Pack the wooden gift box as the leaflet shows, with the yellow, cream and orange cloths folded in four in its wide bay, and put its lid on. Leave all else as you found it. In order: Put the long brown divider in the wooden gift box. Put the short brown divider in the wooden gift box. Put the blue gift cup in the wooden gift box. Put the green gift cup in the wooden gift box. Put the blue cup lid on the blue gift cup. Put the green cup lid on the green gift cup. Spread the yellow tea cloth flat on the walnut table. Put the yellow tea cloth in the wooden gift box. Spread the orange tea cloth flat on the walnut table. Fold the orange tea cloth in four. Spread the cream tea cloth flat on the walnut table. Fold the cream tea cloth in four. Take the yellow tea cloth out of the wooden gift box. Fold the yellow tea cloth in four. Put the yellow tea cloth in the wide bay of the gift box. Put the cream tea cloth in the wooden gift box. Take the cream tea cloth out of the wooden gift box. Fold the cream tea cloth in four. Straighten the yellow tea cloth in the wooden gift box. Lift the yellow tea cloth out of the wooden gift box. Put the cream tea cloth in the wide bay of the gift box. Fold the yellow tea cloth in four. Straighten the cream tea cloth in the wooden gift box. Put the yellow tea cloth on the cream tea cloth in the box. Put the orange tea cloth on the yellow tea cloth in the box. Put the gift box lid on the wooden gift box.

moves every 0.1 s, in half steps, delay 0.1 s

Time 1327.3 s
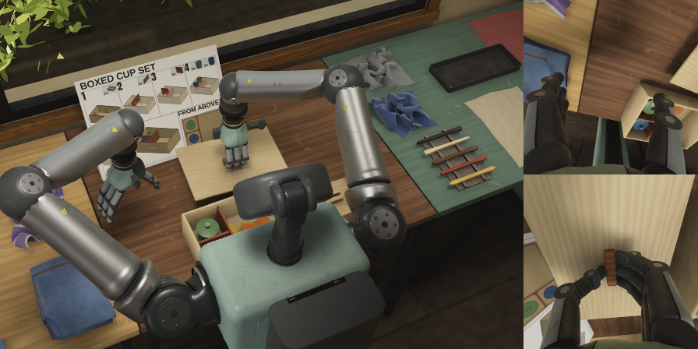C551 R499863560501600498536498407010t500486644i523514646m500514646r477514646e563762532 L436838499500600500578500563126t500576645i523426647m500426647r477426647e406747433

R504444495e501466486
R502448491
R505458481500498500500
R508472468
R511484457
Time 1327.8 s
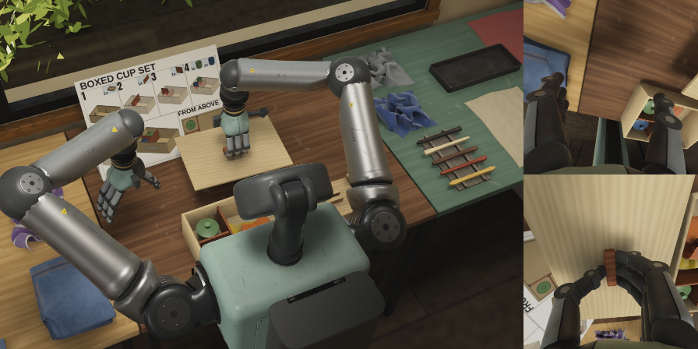C551 R500850557500600498537498407010t500486644i523514646m500514646r477514646e566755529 L436838499500600500578500563126t500576645i523426647m500426647r477426647e406747433

R510492449500498500500
R511496445
R512496443500498500500
R512498443500496500500
R512498443
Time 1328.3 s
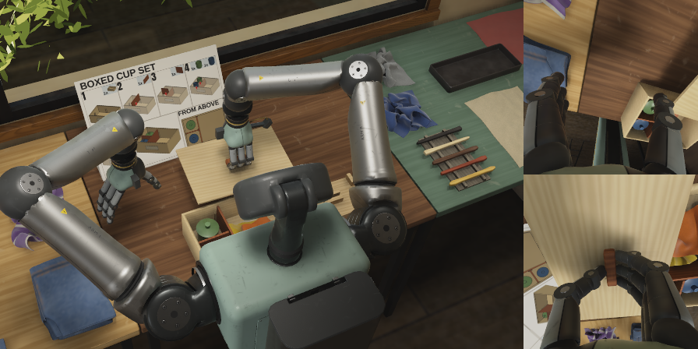C551 R502849543500600498539498408010t500486644i523514646m500514646r477514646e572753529 L436838499500600500578500563126t500576645i523426647m500426647r477426647e406747433

R512498443500498500500
R512496446e508492496
R512496443500498500500e505492497
R512498443e504496498
R512498443498498499500e501498498
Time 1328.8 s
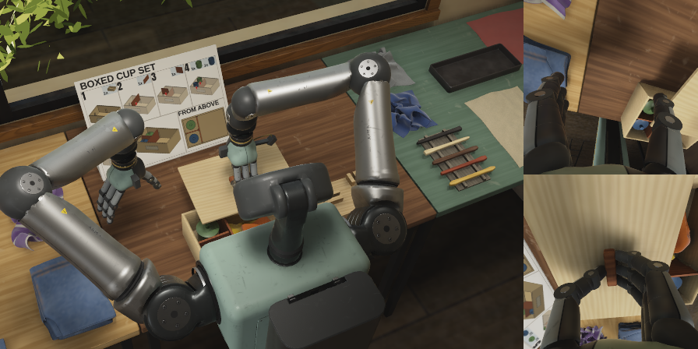C551 R505849528501600499541499409010t500486644i523514646m500514646r477514646e575751528 L436838499500600500578500563126t500576645i523426647m500426647r477426647e406747433

R511496445e501496498
R511498445500498500500e500496497
R511498445499496502500e500498497
R512498443
R512500446500498500500
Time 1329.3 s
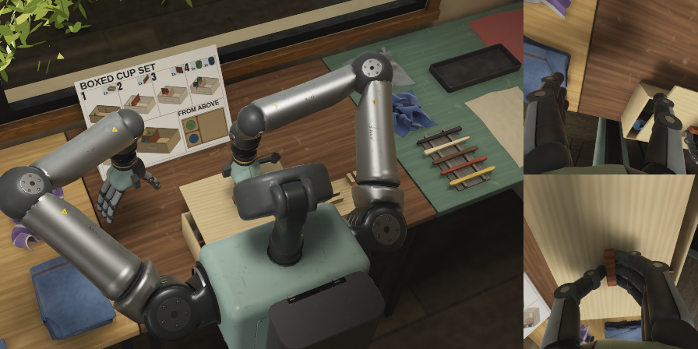C551 R507849512500600498543498410010t500486644i523514646m500514646r477514646e575750527 L436838499500600500578500563126t500576645i523426647m500426647r477426647e406747433

R510506452
R508508461
R507512472
R505514481
R503512490
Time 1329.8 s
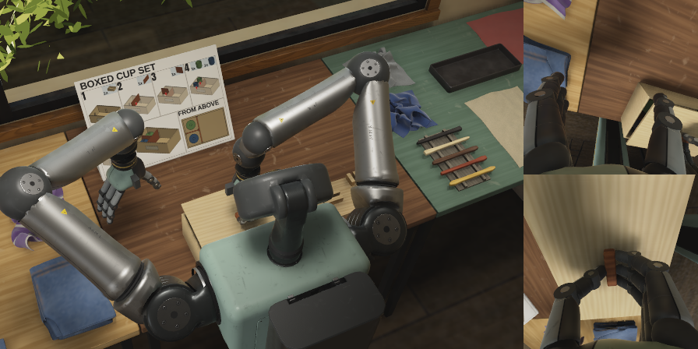C551 R509851502501600498543498410010t500486644i523514646m500514646r477514646e572751528 L436838499500600500578500563126t500576645i523426647m500426647r477426647e406747433

R502510497
R501506498
hold
hold
R501500498
R501504498t500519491
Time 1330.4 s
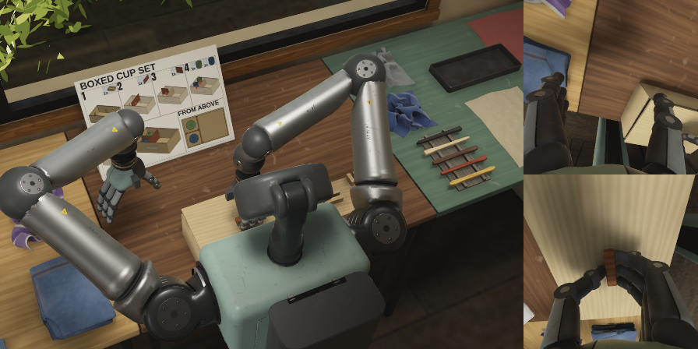C551 R509854501501600498543498410010t500486644i523514646m500514646r477514646e572752528 L436838499500600500578500563126t500576645i523426647m500426647r477426647e406747433

R500506497
R500508497
R501508498
R503508500
R501506498
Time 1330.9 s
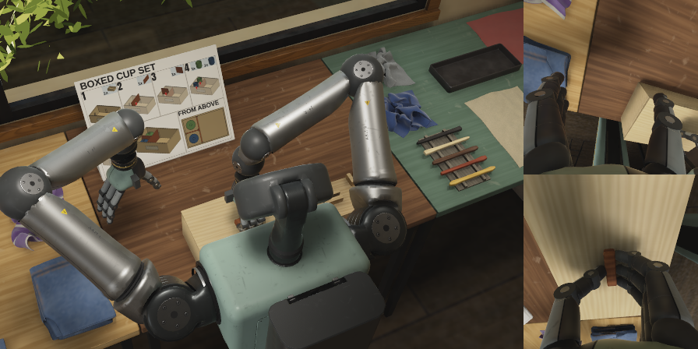C551 R509856501501600498543498410010t500486644i523514646m500514646r477514646e570754529 L436838499500600500578500563126t500576645i523426647m500426647r477426647e406747433

R502504497
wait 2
R501506498
hold
R502508497
R502510497
R502512497
hold
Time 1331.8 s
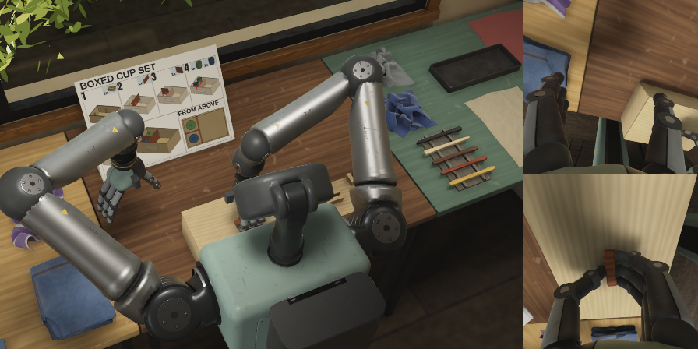C551 R509856501500600499543499410010t500486644i523514646m500514646r477514646e570754529 L436838499500600500578500563126t500576645i523426647m500426647r477426647e406747433

Rt500521490
hold
hold
R502514497
R502516497
R502518497
R502520497
R502522497
R502524497
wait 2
R502520497
R502518497e493506502
R502512497
R502508497
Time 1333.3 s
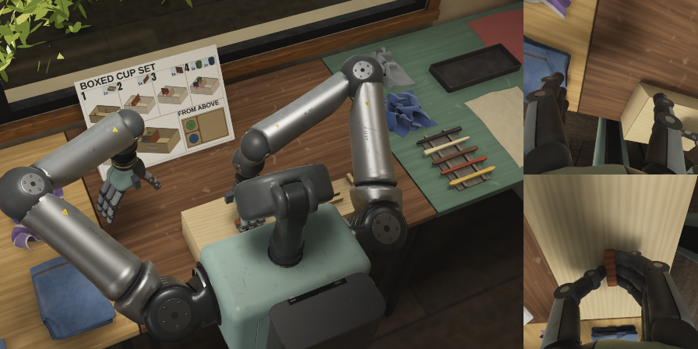C551 R509856501500600499543499410010t500486644i523514646m500514646r477514646e570754529 L436838499500600500578500563126t500576645i523426647m500426647r477426647e406747433

R502502497
R502498497
R502496497
R502494497
hold
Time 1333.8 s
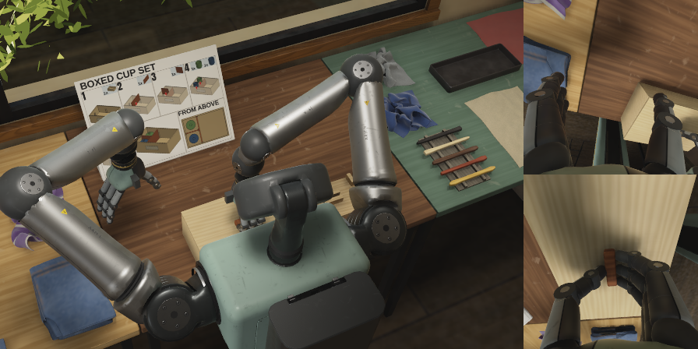C551 R509856501501600498543498410010t500486644i523514646m500514646r477514646e570753529 L436838499500600500578500563126t500576645i523426647m500426647r477426647e406747433

R501496498
hold
hold
R501500498
R501502498
R503502500
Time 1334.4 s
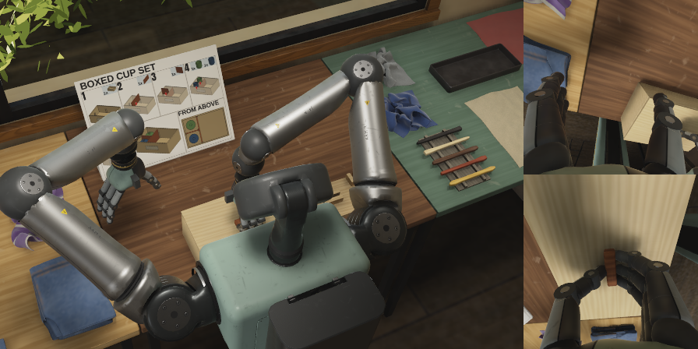C551 R509856501501600498543498410010t500486644i523514646m500514646r477514646e570753529 L436838499500600500578500563126t500576645i523426647m500426647r477426647e406747433

R503502500
R501504498
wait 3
R501504498t500511495i500494498m500494498r500494498
Rt500499500i500499500m500499500r500499500
R501502498i500501500m500501500r500501500
Rt500499500
Ri500501500m500501500r500501500
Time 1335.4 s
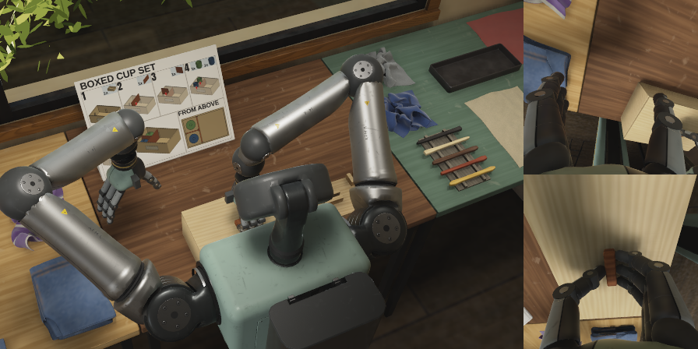C551 R509856501501600498543498410013t500485644i523516646m500516646r477516646e570754529 L436838499500600500578500563126t500576645i523426647m500426647r477426647e406747433

Rt500499500i500501500m500501500r500501500
Rt500494500i500505500m500505500r500505500
Rt500489501i500510500m500509500r500509500
Rt500487501i500511500m500511500r500511500
R502502497t500487501i500510500m500510500r500510500
Rt500489501i500503500m500503500r500503500
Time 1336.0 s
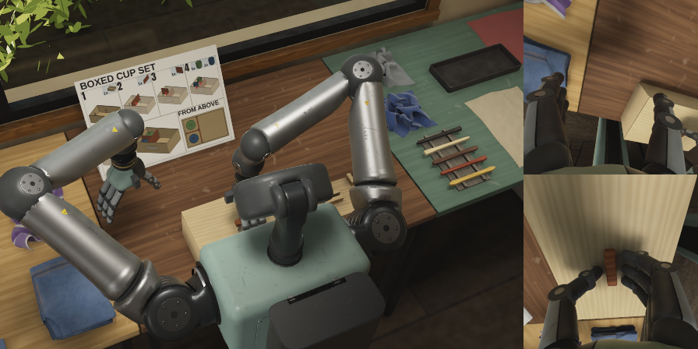C551 R509856501501600498543498410032t500476644i523526646m500526646r477526646e570754529 L436838499500600500578500563126t500576645i523426647m500426647r477426647e406747433

Rt500491501i500499500m500499500r500499500
Rt500503500
R503500500t500515497i500493499m500493499r500493499
Rt500525491i500489497m500489497r500488497
R501498498t500525491i500488497m500488497r500488497
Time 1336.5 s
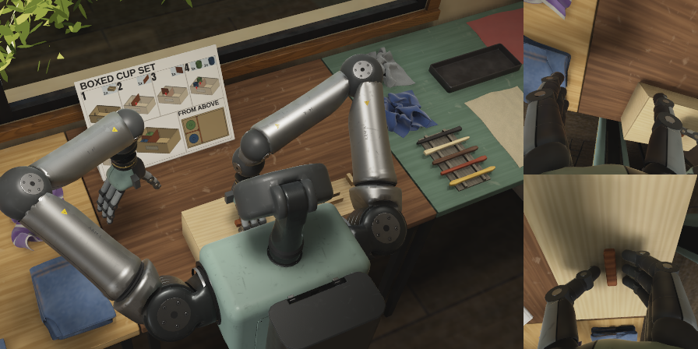C551 R509856501501600498543498410020t500483642i523521645m500521645r477521645e570754529 L436838499500600500578500563126t500576645i523426647m500426647r477426647e406747433

Rt500491503i500503501m500503501r500503501
R502496497t500484506m500507503r500507503
Rt500481505i500508502m500508502r500508502
Rt500490502i500504501m500504501r500504501
Rt500498500i500501501m500501500r500501500
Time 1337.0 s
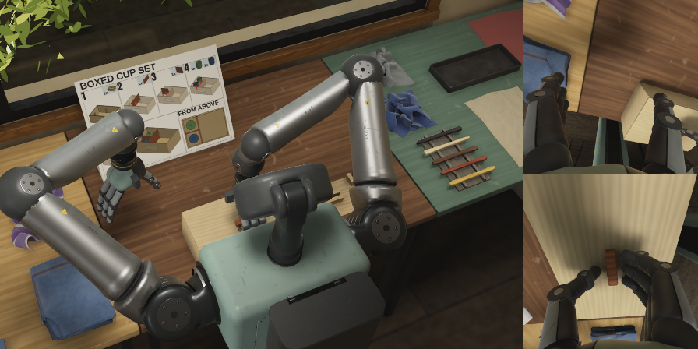C551 R509856501501600498543498410034t500473645i523525646m500525647r477525647e570754529 L436838499500600500578500563126t500576645i523426647m500426647r477426647e406747433

Rm500499500r500499500
Rt500502500i500499500
R501494498t500497500i500504500m500504500r500504500
R501484498t500493500i500508500m500508500r500508500
R503474500t500489500i500511500m500511500r500511500
R504464501t500488500i500512500m500512500r500512500
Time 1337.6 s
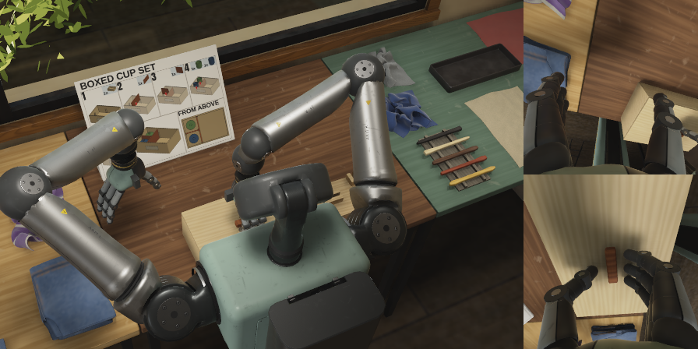C551 R509853501501600498543498410045t500468645i523531647m500531647r477531647e572752528 L436838499500600500578500563126t500576645i523426647m500426647r477426647e406747433

R508456506t500487500i500512500m500512500r500512500
R513452513500502500500t500487500i500512500m500512500r500512500e531474486
R523458523500506500500t500487500i500512500m500512500r500512500
R531466535500510500500t500487500i500512500m500512500r500512500
R538474543502512501500t500487500i500512500m500512500r500512500
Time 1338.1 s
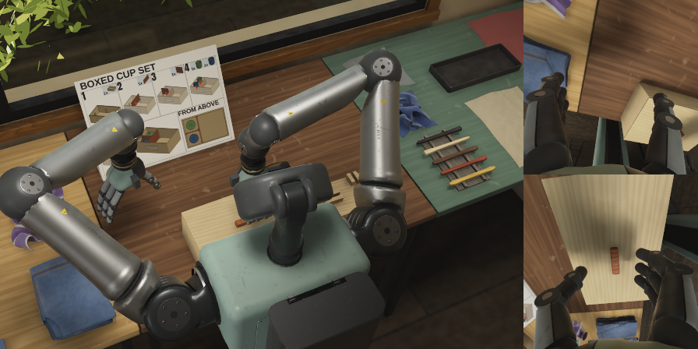C551 R514842506500600498539498408079t500451645i523548647m500548647r477548647e582747525 L436838499500600500578500563126t500576645i523426647m500426647r477426647e406747433

R541478545503510500500t500487499i500512499m500512499r500512499
R542480546501510498500t500487499i500512499m500512499r500512499e550490486
R543478549500512500500t500487500i500512500m500512500r500512500e550478476
R543478549503512500500t500487500i500512500m500511500r500512500e549486480
R542482546503512500500t500488500i500508501m500508501r500511500e543500488
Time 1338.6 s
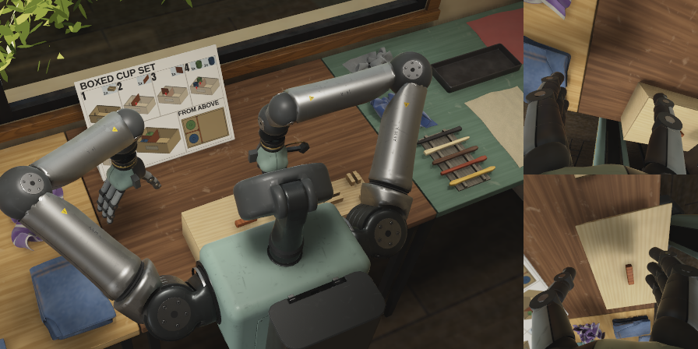C551 R524837518500600499530499405112t500435645i523565647m500565647r477565647e595745522 L436838499500600500578500563126t500576645i523426647m500426647r477426647e406747433

R543486549501514498500i500507500m500507500e539506493
R542488551501516498500t500495500e534494486
R542492551502516501500e530490481
R540494549502516501500m500501500
R540496549501516498500
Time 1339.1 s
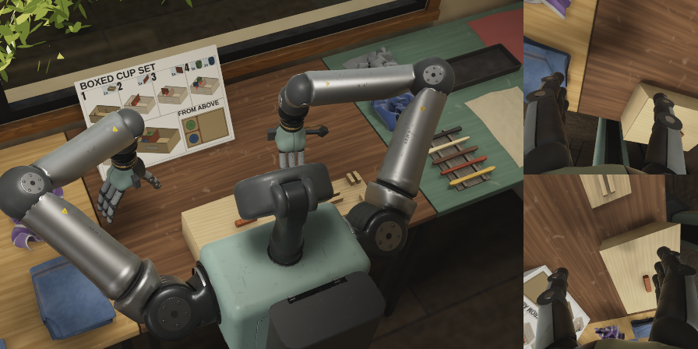C551 R536834534499600500515500401126t500424645i523574647m500574647r477574647e608744517 L436838499500600500578500563126t500576645i523426647m500426647r477426647e406747433

R540500552501516498500
R540500552501518498500
R542498551500518500500
R538498548500516500500
R535498543501514498500e508504499
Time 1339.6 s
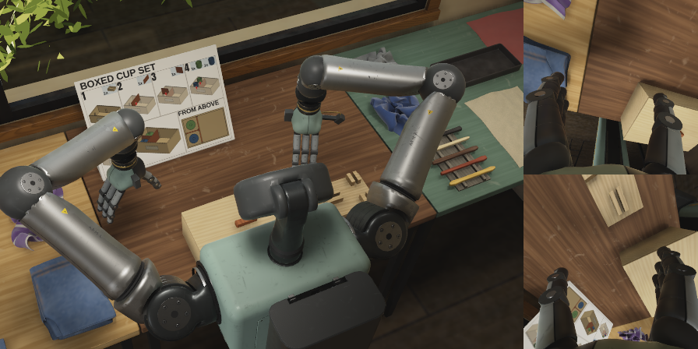C551 R548834548499600499499499400126t500424645i523574647m500574647r477574647e614748517 L437838499500600500578500563126t500576645i523426647m500426647r477426647e406747433

R528498535503512500500e504500498
R522498527503510500500
R518498522501508498500
R513498516500506500500
R508498509500504500500
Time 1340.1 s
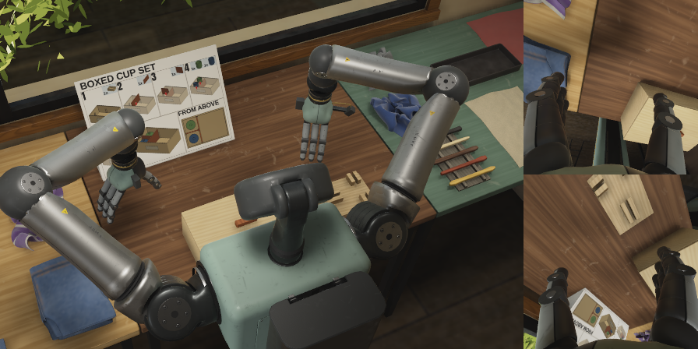C551 R554834556499600500490500400126t500424645i523574647m500574647r477574647e615749517 L437838499500600500578500563126t500576645i523426647m500426647r477426647e406747433

hold
hold
hold
hold
hold
R497498498
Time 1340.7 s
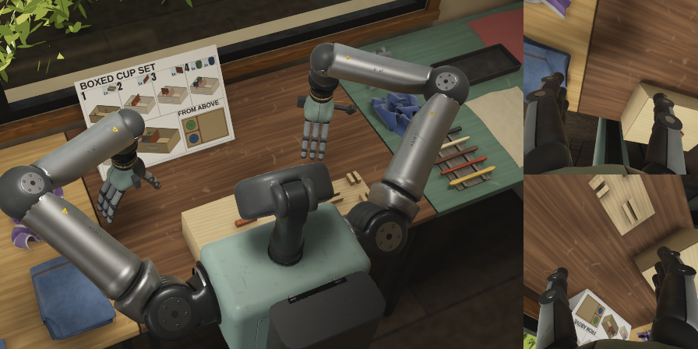C551 R554834557500600500490500401126t500424645i523574647m500574647r477574647e615749517 L437838499500600500578500563126t500576645i523426647m500426647r477426647e406747433

hold
R500498497
hold
hold
hold
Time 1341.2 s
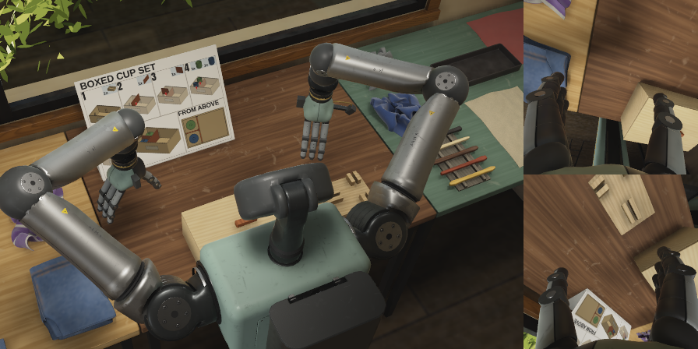C551 R554834557500600500490500401126t500424645i523574647m500574647r477574647e615749517 L437838499500600500578500563126t500576645i523426647m500426647r477426647e406747433

hold
hold
hold
hold
hold
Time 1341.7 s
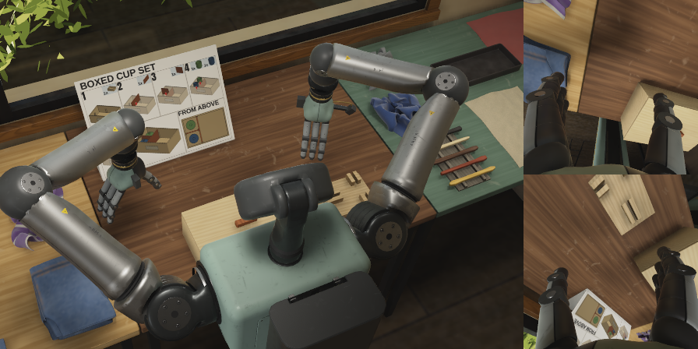C551 R554834557500600500490500401126t500424645i523574647m500574647r477574647e615749517 L437838499500600500578500563126t500576645i523426647m500426647r477426647e406747433

done
